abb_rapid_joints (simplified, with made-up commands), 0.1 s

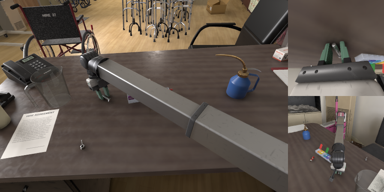R joints 54 94 377 405 3 -110 -169, 701 -1016 18, -13 26 -96, -90 -43 0, 25. Camera 620 -332 559, -13 -75 -65, -97 22 -5
MoveAbsJ [53.5,93.6,377.0,405.0,3.0,-109.9,-168.5], v10, fine, tool0;
g_MoveTo 24.6;

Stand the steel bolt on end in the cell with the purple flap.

! wait
